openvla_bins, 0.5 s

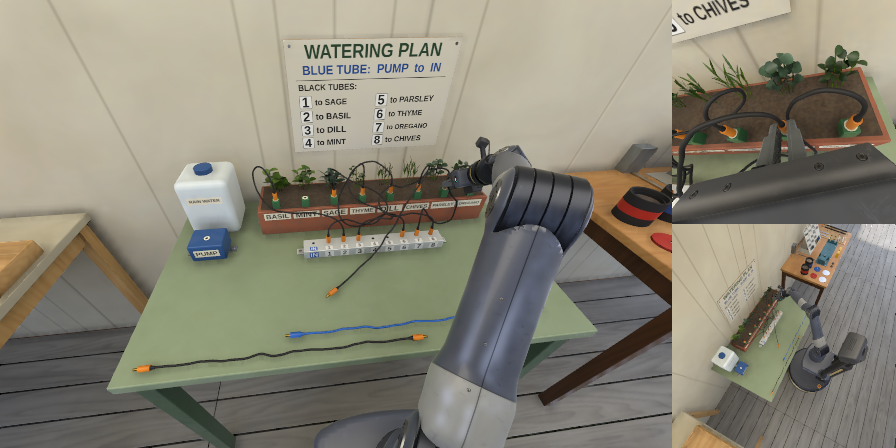R 355 -127 842, -22 6 97, 95 -20 23, 11. Base. Head -6 41. Camera 609, 0 -75 -66

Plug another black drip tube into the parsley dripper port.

128 126 127 128 128 128 0 128 128 128 128 128
